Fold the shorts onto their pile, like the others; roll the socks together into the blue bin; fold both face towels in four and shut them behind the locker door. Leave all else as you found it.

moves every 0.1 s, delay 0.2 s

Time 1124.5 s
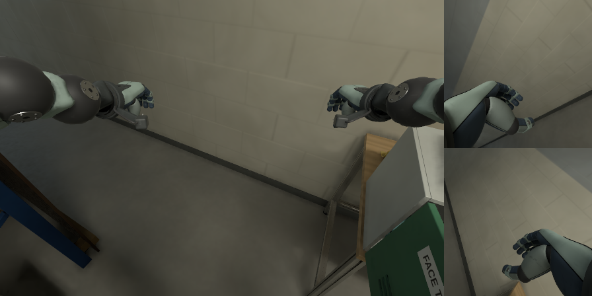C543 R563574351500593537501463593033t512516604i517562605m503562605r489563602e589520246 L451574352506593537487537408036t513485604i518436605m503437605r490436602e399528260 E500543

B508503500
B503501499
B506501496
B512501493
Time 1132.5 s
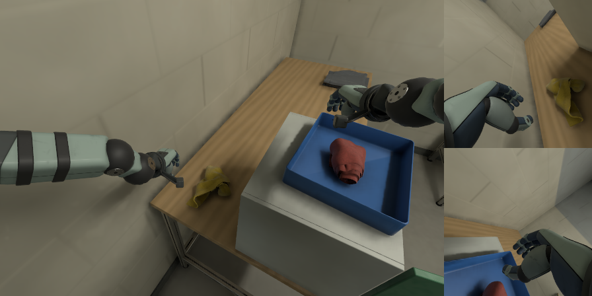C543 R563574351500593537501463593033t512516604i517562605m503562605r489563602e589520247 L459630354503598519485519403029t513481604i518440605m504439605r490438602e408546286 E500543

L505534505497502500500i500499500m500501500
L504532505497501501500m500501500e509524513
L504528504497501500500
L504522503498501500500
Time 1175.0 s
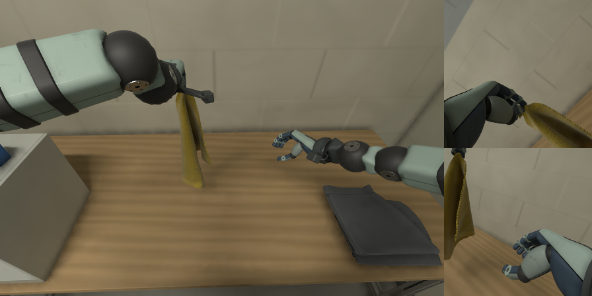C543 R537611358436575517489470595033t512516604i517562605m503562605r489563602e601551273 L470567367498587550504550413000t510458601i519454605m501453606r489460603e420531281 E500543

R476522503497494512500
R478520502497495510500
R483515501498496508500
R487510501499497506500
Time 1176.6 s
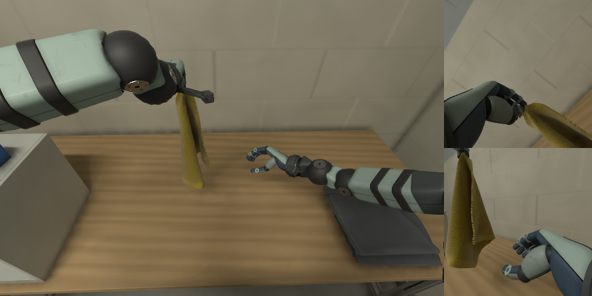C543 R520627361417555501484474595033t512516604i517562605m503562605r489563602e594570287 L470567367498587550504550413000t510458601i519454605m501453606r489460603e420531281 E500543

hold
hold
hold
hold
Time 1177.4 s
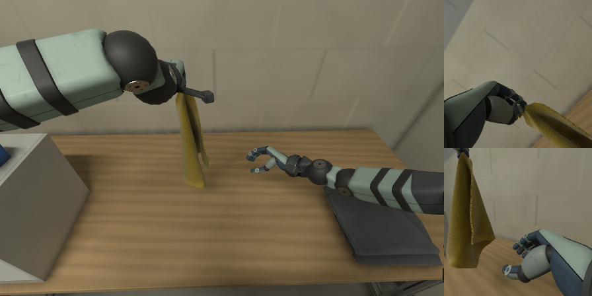C543 R520627361417555501484474595033t512516604i517562605m503562605r489563602e594570287 L470567367498587550504550413000t510458601i519454605m501453606r489460603e420531281 E500543

hold
hold
hold
hold
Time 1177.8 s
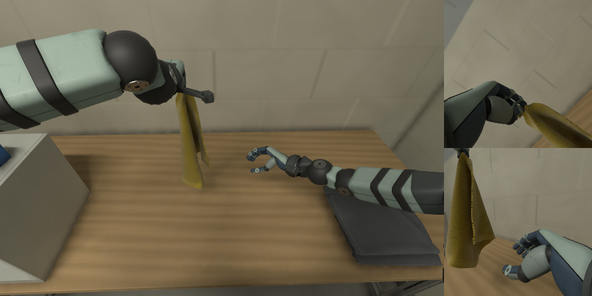C543 R520627361417555501484474595033t512516604i517562605m503562605r489563602e594570287 L470567367498587550504550413000t510458601i519454605m501453606r489460603e420531281 E500543

R498498499499502500500 L499499499500499500500
R497497499499503500500 L499499500500497500500
R495495500499505501500 L499499502500496500500
R493493500499507501500 L499499503500495500500
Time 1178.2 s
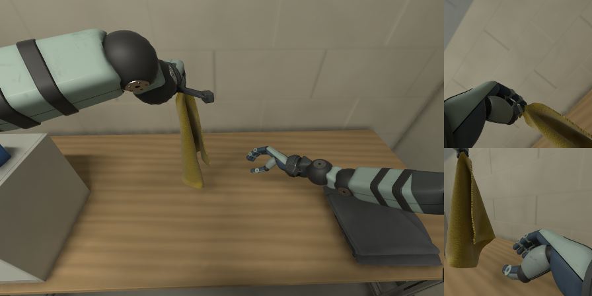C543 R520627361417555502485474595033t512516604i517562605m503562605r489563602e594570287 L470567367497587550504550413000t510458601i519454605m501453606r489460603e420531281 E500543

R492492500498509501500 L499499504500494500500
R491492500498510501500 L499499504499493500500
R491492500498510501500 L499499504499492499500
R491492500498509501500 L500499504500493499500e520498503
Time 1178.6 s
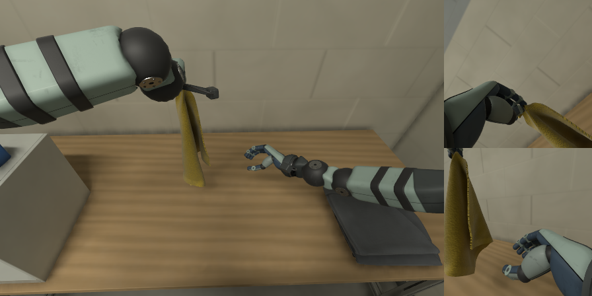C543 R517624362416554509495476597033t512516604i517562605m503562605r489563602e593567287 L470567369493587549511549414000t510458601i519454605m501453606r489460603e425530282 E500543

R491492501498509501500 L500499504500493500500e521497502
R491492500498510500500 L499498504500493500500e521498502
R490492500498510500500 L498499504500492500500e521500502
R490491501499510501500i500499500 L498499504500492500500e522501502
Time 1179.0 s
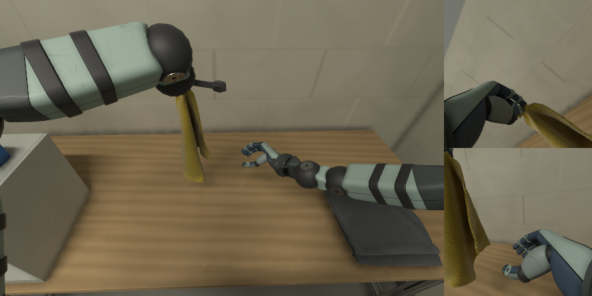C543 R514621363417553519509480597033t512516604i517562605m503562605r489563602e592564287 L470567372489588547520548415000t510458601i519454605m501453606r489460603e433529283 E500543

R491492501499510501500 L499498504500493500500e522502503
R491492500498509501500 L499498504499493500500e521503503
R491493500498509501500 L499499504499493500500e521504502
R492493500498508501500 L499499503500494500500e519504502
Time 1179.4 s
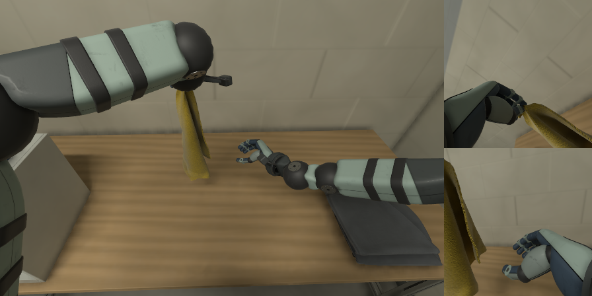C543 R510618364420553530524482595033t512516604i517562605m503562605r489563602e589561288 L470567374484588545530548417000t510458601i519454605m501453606r489460603e442529283 E500543

R494494500499506500500 L498499502500496500500
R495495499500504500500 L498499501500497500500e512502501
R497498499
R499499499500501500500
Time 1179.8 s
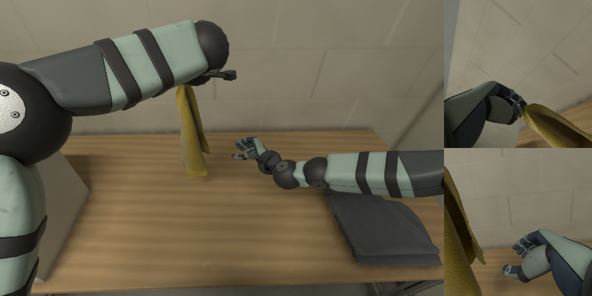C543 R507615365424552537535485592033t512516604i517562605m503562605r489563602e585558290 L469567376480588543537547420000t510458601i519454605m501453606r489460603e449530284 E500543

L500499498
hold
hold
hold
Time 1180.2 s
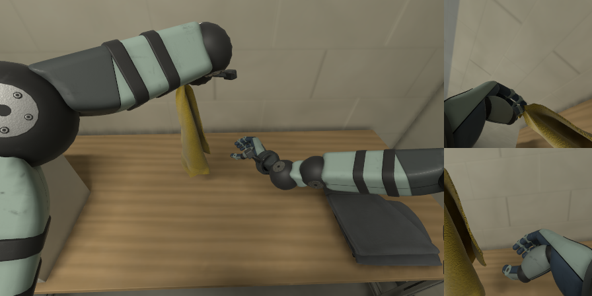C543 R507615365424552539537486592033t512516604i517562605m503562605r489563602e584558290 L469567377479588542538547420000t510458601i519454605m501453606r489460603e451529283 E500543

R498499498
hold
R498499499
hold
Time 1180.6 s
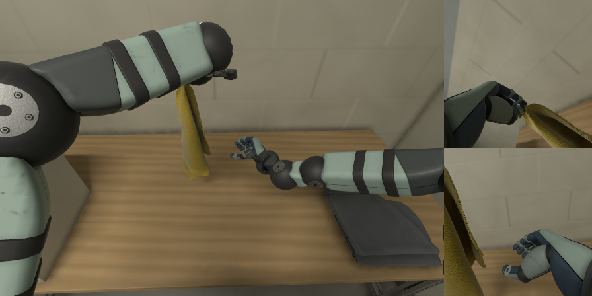C543 R507615365424552539537486592033t512516604i517562605m503562605r489563602e584558290 L469567377479588542538547420000t510458601i519454605m501453606r489460603e451529283 E500543

hold
hold
hold
hold
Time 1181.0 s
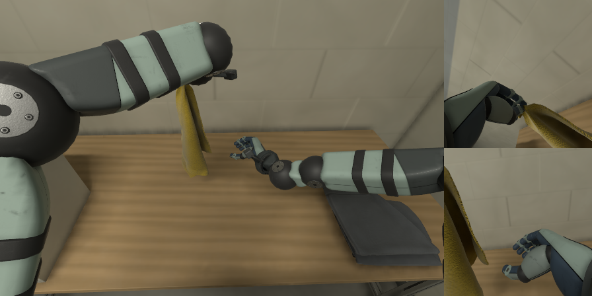C543 R506615365424552539537486592033t512516604i517562605m503562605r489563602e584558290 L469567377479588542538547420000t510458601i519454605m501453606r489460603e451529283 E500543

hold
hold
hold
hold
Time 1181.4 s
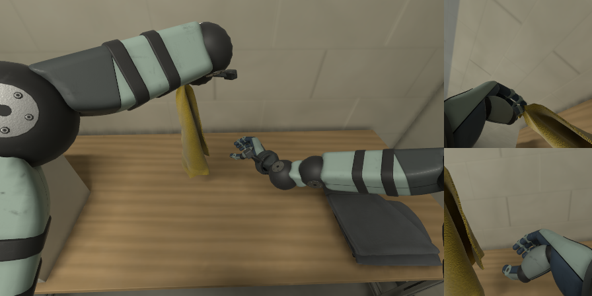C543 R506615365424552539537486592033t512516604i517562605m503562605r489563602e584558290 L469567377479588542538547420000t510458601i519454605m501453606r489460603e451529283 E500543

hold
hold
hold
hold
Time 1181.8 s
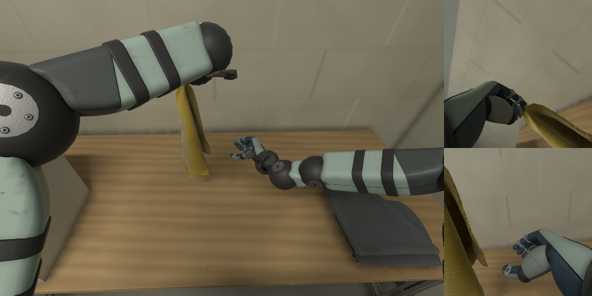C543 R506615365424552539537486592033t512516604i517562605m503562605r489563602e584558290 L469567377479588542538547420000t510458601i519454605m501453606r489460603e451529283 E500543

hold
hold
hold
hold
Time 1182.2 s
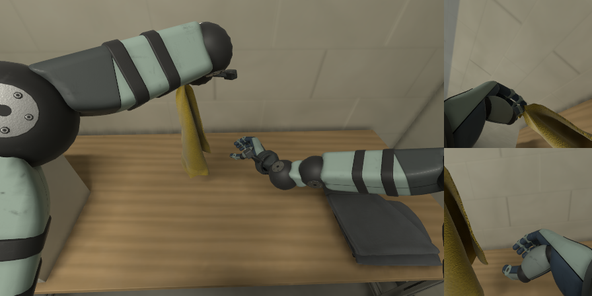C543 R506615365424552539537486592033t512516604i517562605m503562605r489563602e584558290 L469567377479588542538547420000t510458601i519454605m501453606r489460603e451529283 E500543

hold
hold
hold
hold
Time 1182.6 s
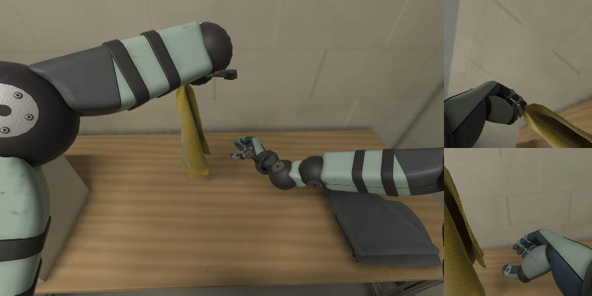C543 R506615365424552539537486592033t512516604i517562605m503562605r489563602e584558290 L469567377479588542538547420000t510458601i519454605m501453606r489460603e451529283 E500543

hold
hold
hold
hold
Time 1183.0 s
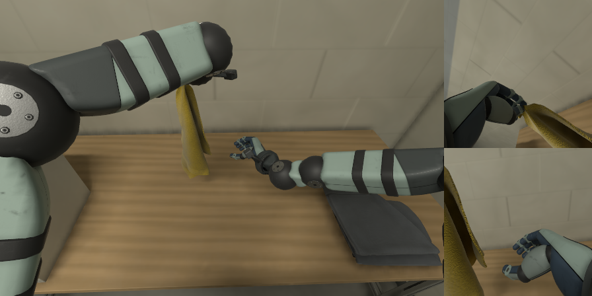C543 R506615365424552539537486592033t512516604i517562605m503562605r489563602e584558290 L469567377479588542538547420000t510458601i519454605m501453606r489460603e451529283 E500543

hold
hold
R495499499499502501500t500501500m500499500r500499500
R490499499499503501500t501500500
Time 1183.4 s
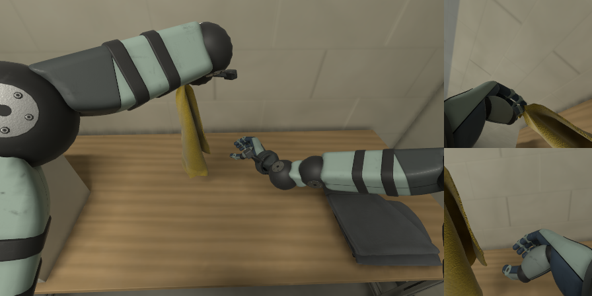C543 R506615365424552539537486592033t512516604i517562605m503562605r489563602e584558290 L469567377479588542538547420000t510458601i519454605m501453606r489460603e451529283 E500543

R485500499500505501500t500501500e487504508 L498499498500499499500
R482501500500507501500e481506511
R480501501499509502500t500501500e476507513
R479501502499509502500i500499500r500499500
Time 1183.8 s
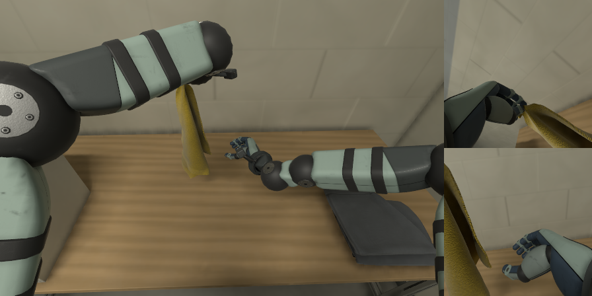C543 R502615365426552543543487589032t512517604i517562605m503561605r489562602e581558292 L469566377480588542539547421000t510458601i519454605m501453606r489460603e451529284 E500543

R480501502499509502500t500504500i500498500m500498500
R482501502499509502500t500501500i500499500m500499500
R484502503500507501500
R486503504
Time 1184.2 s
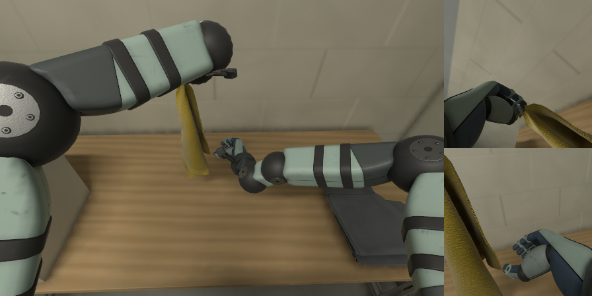C543 R494616367430550552555490583029t513519604i517560605m503560605r489561602e571561297 L469567376480588542539547421000t510458601i519454605m501453606r489460603e451529283 E500543

R488504505500501500500t500499500
R489505505
R489506506
R490506506
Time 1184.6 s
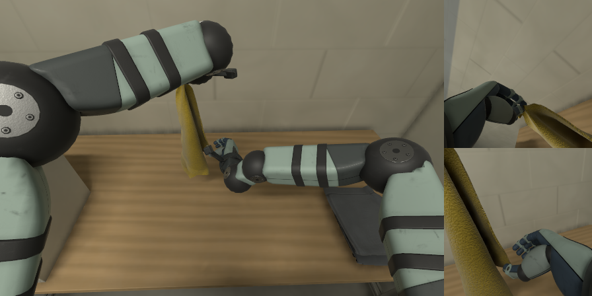C543 R488618370433550555559491580029t512518604i517560605m503560605r489561602e563565300 L469567376480588542539547421000t510458601i519454605m501453606r489460603e451529283 E500543

R492507506
R494507506
R496505504
R498503503
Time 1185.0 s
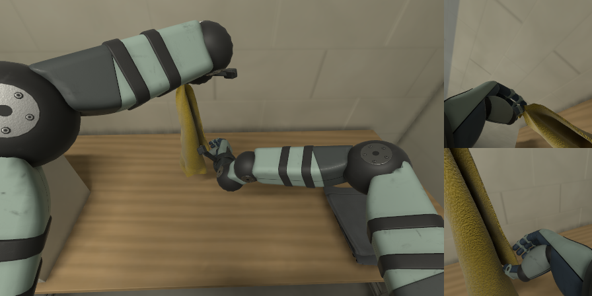C543 R484621373433550555559491580030t512518604i517560605m503560605r489561602e558567301 L469567376480588542539547421000t510458601i519454605m501453606r489460603e451529283 E500543

hold
hold
hold
hold
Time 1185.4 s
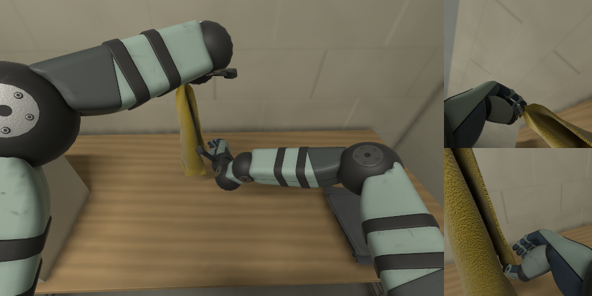C543 R483623374433550555559491580030t512518604i517560605m503560605r489561602e556568302 L469567376480588542539547421000t510458601i519454605m501453606r489460603e451529283 E500543

hold
hold
R501499499
hold
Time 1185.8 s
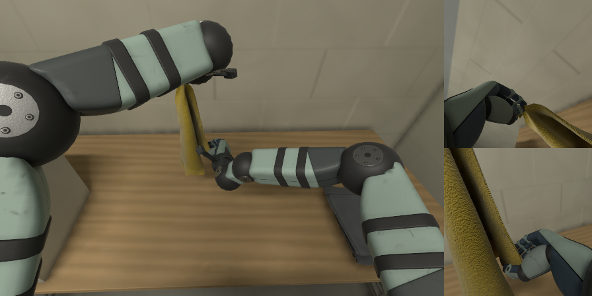C543 R483623374433550555559491580030t512518604i517560605m503560605r489561602e556568302 L469566376480588542539547421000t510458601i519454605m501453606r489460603e451529283 E500543

hold
hold
hold
hold
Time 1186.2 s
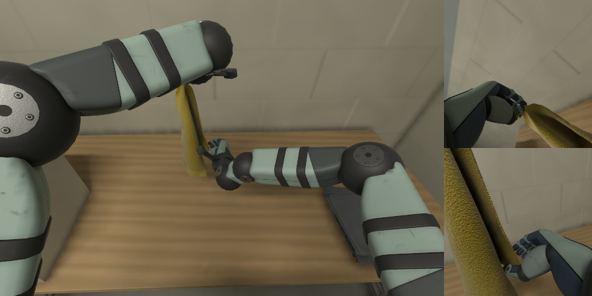C543 R484623374433550555559491580030t512518604i517560605m503560605r489561602e556568302 L469566376480588542539547421000t510458601i519454605m501453606r489460603e451529283 E500543

hold
hold
hold
hold
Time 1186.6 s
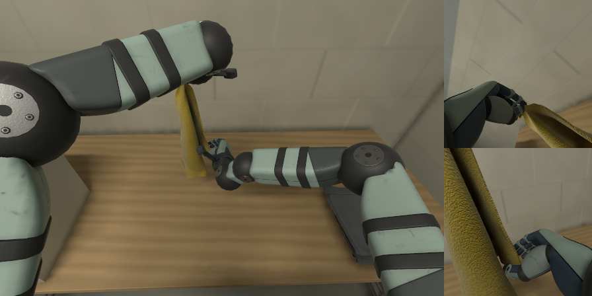C543 R484623374433550555559491580030t512518604i517560605m503560605r489561602e556568302 L469567376480588542539547421000t510458601i519454605m501453606r489460603e451529283 E500543

hold
hold
hold
hold
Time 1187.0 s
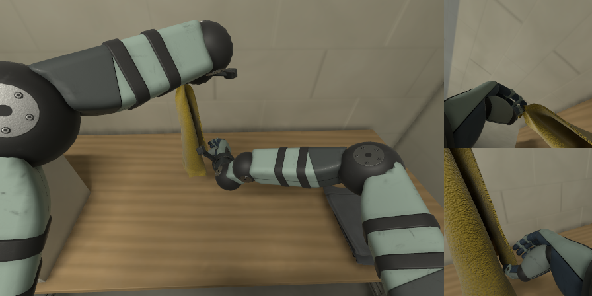C543 R484623374433550555559491580030t512518604i517560605m503560605r489561602e556568302 L469567376480588542539547421000t510458601i519454605m501453606r489460603e451529283 E500543

R499500499t500501500r500497500
R498500500t501508498i500496499m500497499r500494500
R497501500t500501500i500499500m500498500r500499500
R497501500t500503500i500496500m500495500r500497500
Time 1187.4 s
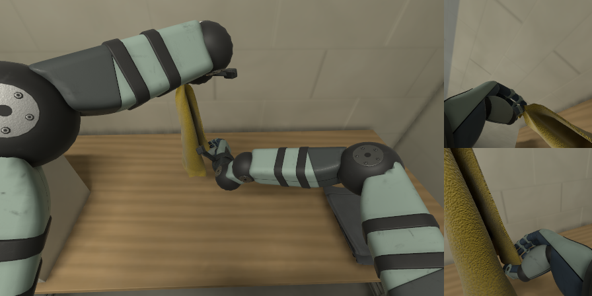C543 R483623375433550555559491580029t512518604i517560605m503560605r489560602e556568302 L469566376480588542539547421000t510458601i519454605m501453606r489460603e451529283 E500543

Ri500499500m500499500r500498500
Rt501516496i500491498m500496499r500496500
Rt500499500i500500501m500499500r500499500
Rt500500501i500498501m500496501r500497500
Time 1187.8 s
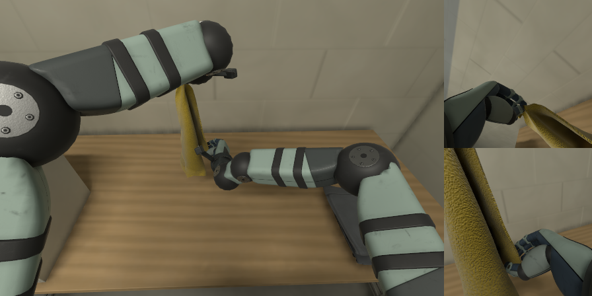C543 R483623375433550555559491581022t513522604i517557605m503556605r489556602e555569302 L469567376480588542539547421000t510458601i519454605m501453606r489460603e451529283 E500543

Rt500496502i500502501m500501501r500497500
R500499499t501512497i500493498m500497499r500496500
Rt503528488i500484494m500492496r500496500
Rt504532483i499481492m500489495
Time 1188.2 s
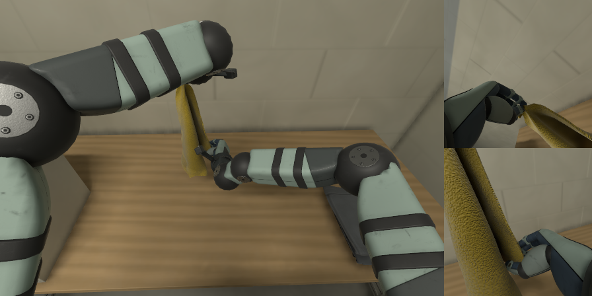C543 R483623375433550555559491580017t513525604i517554605m503554606r489552602e555569302 L469566376480588542539547421000t510458601i519454605m501453606r489460603e451529283 E500543

Rt504526485i499484493m501490496r500497500
hold
Rm501491497
Rt505525485i502482492m500490496r500498500
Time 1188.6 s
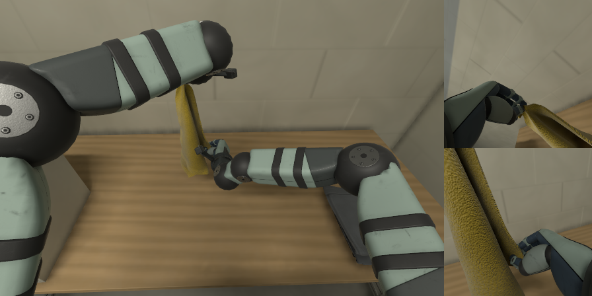C543 R483623375433550555559491580000t513537601i515549604m504550604r489549602e555569302 L469567376480588542539547421000t510458601i519454605m501453606r489460603e451529283 E500543

hold
Ri501481492r500498500
Rt502526484m500489495
Rr500499500
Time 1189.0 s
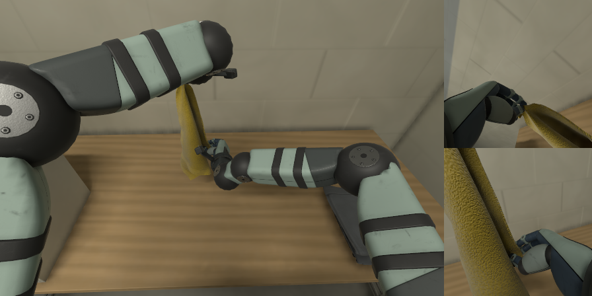C543 R483623375433550555559491580000t515537601i521549604m504551605r489546602e555569302 L469567376480588542539547421000t510458601i519454605m501453606r489460603e451529283 E500543

Ri500480491r500499500
Rm501489495
Rt505526484
hold
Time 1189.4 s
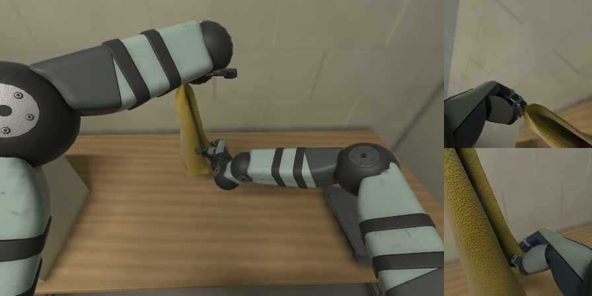C543 R483623375433550555559491580000t513538601i515550604m503550604r489545602e555569302 L469567376480588542539547421000t510458601i519454605m501453606r489460603e451529283 E500543

hold
hold
hold
R505498500500499498500 L499501499500501500500
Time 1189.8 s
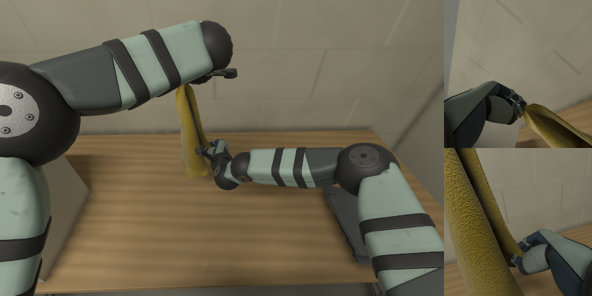C543 R483623375433550555559491580000t513538601i516550605m503550605r489545602e555569302 L469567376480588542539547421000t510458601i519454605m501453606r489460603e451529283 E500543

R510495501500497495500 L497502500500503500500
R516492503499496492500 L495503501500504500500
R519490504499494490500 L494503502500505500500
R523488505499493488500 L494504503501506500500
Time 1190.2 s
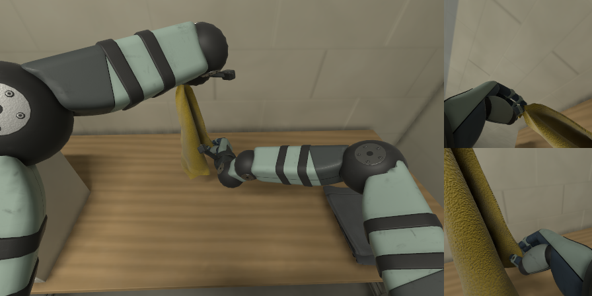C543 R486622376434553553556488582000t513538601i516550605m503550605r489545602e557567302 L469567377481588542536547419000t510458601i519454605m501453606r489460603e449529283 E500543

R524486506500492487500r500499500 L493505503501506500500
R524485506500492487500m500489495 L493507503500506500500
R523484506499492487500 L494507504500507500500
R521483506499493487500i500479490 L494507504500507500500
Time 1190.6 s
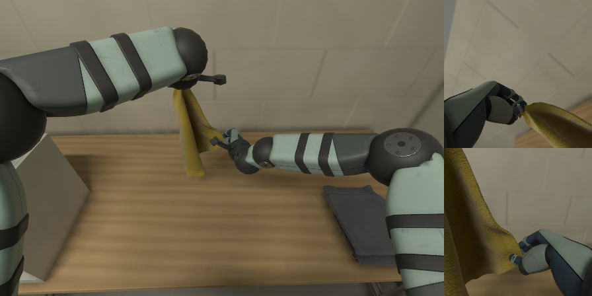C543 R496618378439565545544480588000t513538601i516550605m503550605r489545602e563559299 L466570379484588545529547417000t510458601i519454605m501453606r489460603e443529284 E500543

R519482507500493486500t504527483 L494507504500507500500
R518481507501494486500m502489495 L495508504500506500500
R517480506503496487500 L495508504500505500500
R517480506504497487500 L496509504500505500500
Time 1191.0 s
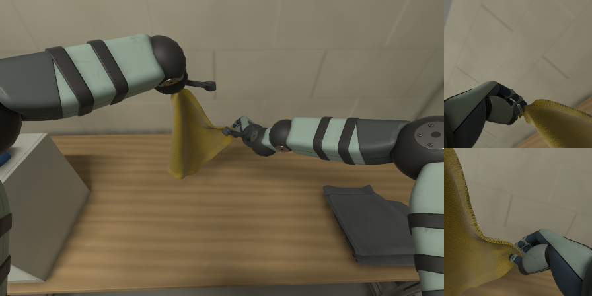C543 R505611382449577539529473592000t514538601i519550605m502549605r489544602e567551295 L464573382489588546520547414000t510458601i519454605m501453606r489460603e435530284 E500543

R516479506504497486500t503527483 L496509504500505500500
R515478506503497486500 L496509505500506500500
R514476507504497487500 L496510505500506500500
R513475507504497487500 L497511504500505500500
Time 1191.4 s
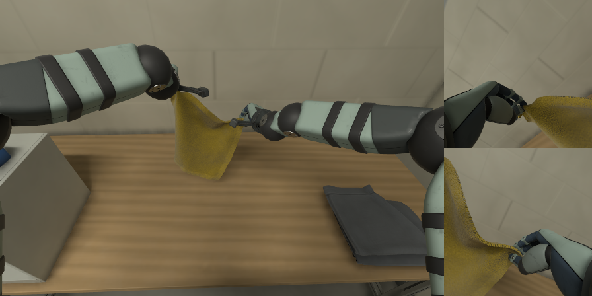C543 R513603385464584541518463591000t515538601i519550605m504550605r489544602e567544292 L462577384492588546514547413000t510458601i519454605m501453606r489460603e431532285 E500543

R512474506504496486500 L497510504501505499500
R511475506503497487500 L498509505501505499500
R509478505503497489500 L498509504500504500500
R507482504502498492500 L499507503500503500500
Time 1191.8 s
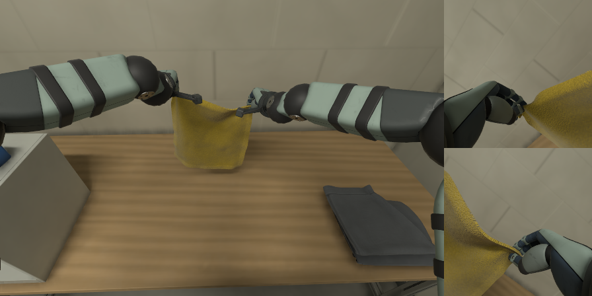C543 R519592388479587544505456590000t515538601i519550605m504550605r489544602e565538288 L461582387497588547507547412000t510458601i519454605m501453606r489460603e426534286 E500543

R504487502502499494500 L500505502500503500500
R502493500
hold
hold
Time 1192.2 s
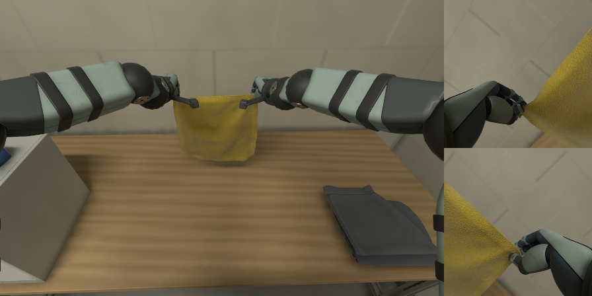C543 R522586390488588546497453588000t515538601i519550605m504549605r489544602e562535287 L461585389499588547503547412000t510458601i519455605m501453606r489460603e424537287 E500543

L500499498
hold
hold
hold
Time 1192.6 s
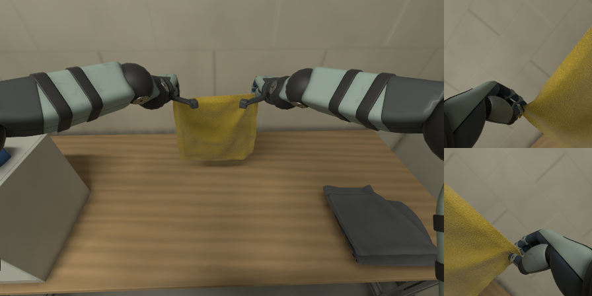C543 R522585390488588546498453588000t515538601i519550605m504549605r489544602e562535287 L461585389499588547503547412000t510458601i519455605m501453606r489460603e424537287 E500543

R500503499e502509503 L500503498e501507503
R500509499e502515503 L500510498e501514503
R501517499e500520503 L500517499e502520503
R500523499e499523503 L500523499e502523503
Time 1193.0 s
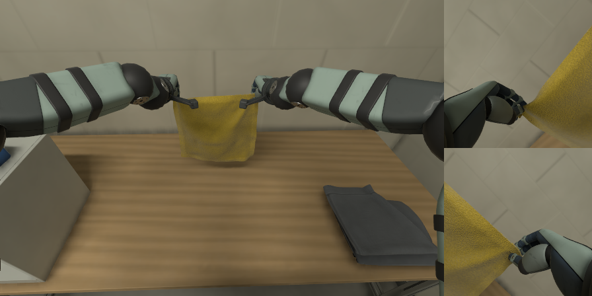C543 R522585391488588547498453588000t515538601i519550605m504549605r489544602e563535287 L461586389499588547503547412000t510458601i519455605m501453606r489460603e424536287 E500543

R500525498e499524503 L500525499e502524503
R500521498e498523502 L500521499e502523503
R500518498e498522501 L500518498e502522502
R500518498e498523502 L500518497e501523502
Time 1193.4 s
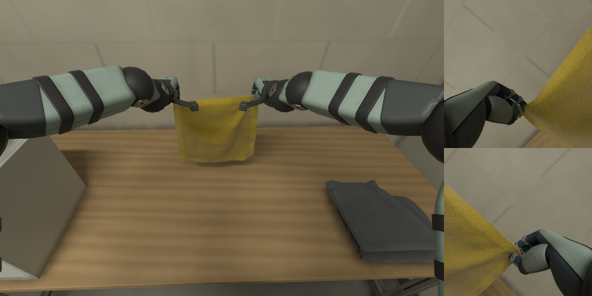C543 R522587391488588546498453588000t515538601i519550605m504549605r489544602e563535287 L461587389499588547503547412000t510458601i519455605m501453606r489460603e424536288 E500543

R500519498e499523502 L500519498e501523502
R500520498e499523502 L500520499e502523502
R500520499e498523502 L500520499e502523502
R500516499e498522501 L500516498e502522501
